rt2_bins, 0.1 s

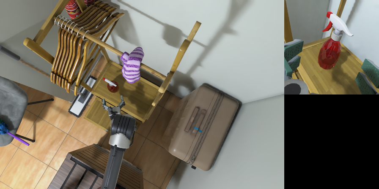R 785 226 606, 67 57 -47, 65 -76 0, 112. Camera 704 -40 2202, 13 7 -99, 49 -87 1

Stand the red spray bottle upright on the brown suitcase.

0 131 129 123 129 127 128 0
